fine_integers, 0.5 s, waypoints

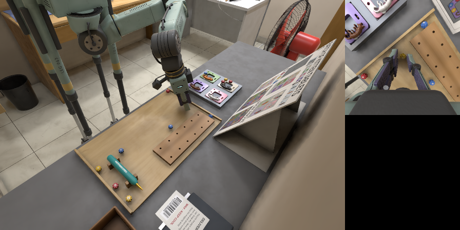R 670 105 41, 18 25 -95, 82 -57 0, 22. Base. Camera 996 -302 520, -48 50 -72, 70 72 3
67021,10539,4094,-26305,-13757,-4177,2243,0,0,0

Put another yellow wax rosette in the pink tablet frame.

67012,10529,3262,-26310,-13762,-4172,2243,5,0,0
